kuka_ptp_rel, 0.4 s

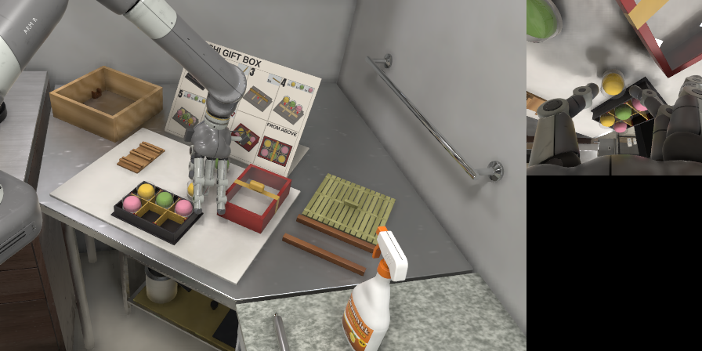R joints -8 53 -40 98 22 70 64, 546 -170 63, -17 13 -98, -69 -73 3, 53, tips 0 -39 176, 30 119 162, 0 37 178, -30 122 159. Torso joints 844. Camera -260 -666 845, 73 29 -62, 45 -88 12

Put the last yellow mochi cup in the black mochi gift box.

PTP_REL {A1 0.06, A2 0.25, A3 0.10, A4 -0.12, A5 0.18, A6 -0.12, A7 0.02}
GRIP(28.5)
SET_thumb({thumb_x 0.0, thumb_y 4.8, thumb_z 0.1})
SET_middle({middle_x 0.0, middle_y -4.3, middle_z -0.9})
SET_ring({ring_x 0.0, ring_y -1.2, ring_z 1.1})
